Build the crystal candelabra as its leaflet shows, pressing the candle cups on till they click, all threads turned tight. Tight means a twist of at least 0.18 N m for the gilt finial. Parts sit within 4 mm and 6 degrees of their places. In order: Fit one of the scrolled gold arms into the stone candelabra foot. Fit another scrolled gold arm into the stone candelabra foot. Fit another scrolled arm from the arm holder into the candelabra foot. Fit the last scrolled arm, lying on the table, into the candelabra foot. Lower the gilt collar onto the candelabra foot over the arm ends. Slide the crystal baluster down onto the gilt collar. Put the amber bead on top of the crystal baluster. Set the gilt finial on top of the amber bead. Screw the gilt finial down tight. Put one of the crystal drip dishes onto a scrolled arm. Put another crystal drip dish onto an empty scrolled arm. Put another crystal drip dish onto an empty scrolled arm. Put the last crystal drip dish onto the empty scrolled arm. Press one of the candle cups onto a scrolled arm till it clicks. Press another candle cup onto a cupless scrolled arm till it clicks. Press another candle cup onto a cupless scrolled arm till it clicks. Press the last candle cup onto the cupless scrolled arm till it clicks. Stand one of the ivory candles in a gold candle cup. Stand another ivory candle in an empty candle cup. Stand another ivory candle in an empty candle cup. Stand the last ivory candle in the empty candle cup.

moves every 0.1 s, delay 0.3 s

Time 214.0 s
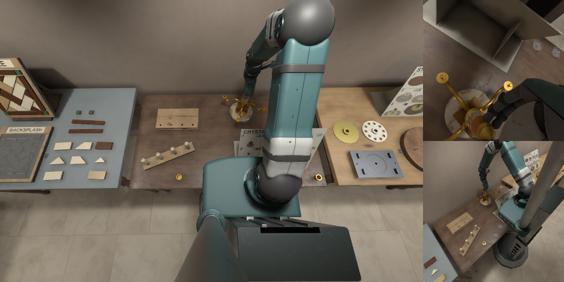C569 R550680393513580559483560422024t516526624i524564625m506568625e543554328 E500569

R500501500t502531489
R500501500501503500500m500483493
R499501501501510500500i498488496
R498501501501518500500
R497501502501524500500
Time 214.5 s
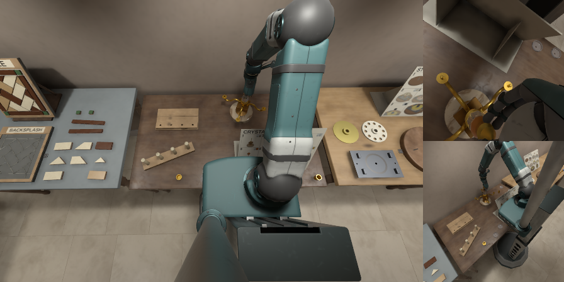C569 R550680393513580558483560422023t516527624i524563624m505567625e543554328 E500569

R496501502500531500500
R496501503501538500500
R496502504501546500500
R497502506501552500500
R498501507501555500500
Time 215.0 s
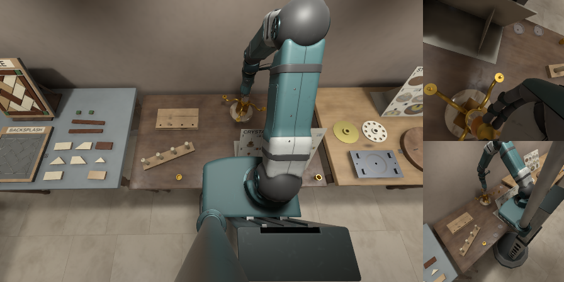C569 R549679393533580550457559432023t515527624i524563624m506568625e542555329 E500569

R500501507501557500500
R501502507501558500500
R503502507501558500500
R505502506500559500500
R506502505500559500500
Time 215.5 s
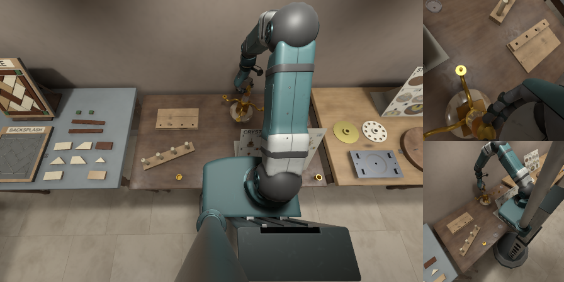C569 R549679394559580509421560487023t515527624i524563624m506568625e541560333 E500569

R507502504500558500500t504530488m500481492
R508502502500558500500
R509502500500559500500
R509502498499559500500
R508502497499558500500
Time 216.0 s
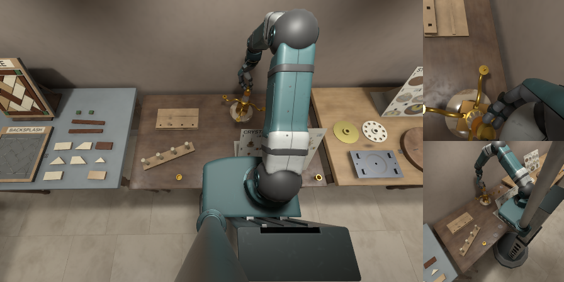C569 R549680395532580449458560568023t515527624i525563624m506568625e545564336 E500569

R507502495499558500500
R506502494499558500500
R505502493499559501500
R504502492498559501500
R502502491498558501500
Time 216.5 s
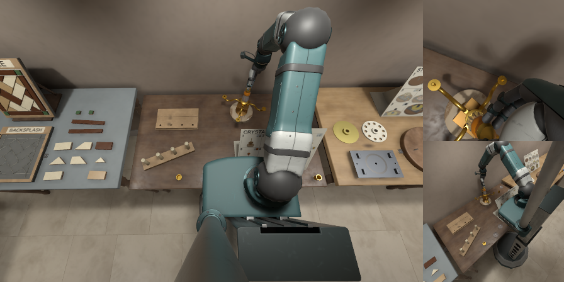C569 R550680396477581446531559574023t515527624i525563624m506568625e550562334 E500569

R500502491498558501500
R499502491499558501500
R497502492499558500500
R496501493499556500500
R495502495499552500500
